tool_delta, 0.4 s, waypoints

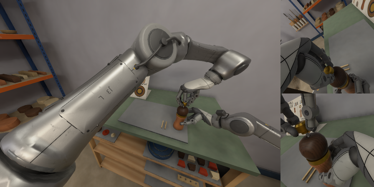R 229 390 386, -81 58 10, 13 -1 99, 37, tips 14 24 134, 26 77 135, 8 77 135, -11 46 60. L 226 279 386, -5 100 0, 99 5 -12, 14, tips 16 -36 133, 26 -66 135, 6 -66 135, -11 -47 60. Base. Head 17 30. Camera 462, 0 50 87, 100 0 0

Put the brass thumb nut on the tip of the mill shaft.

R496500504500500500485t502533489i498482495m499483494r500500500 L500501505500500500486t500480493i498512496m500507497r500500500 B500500500
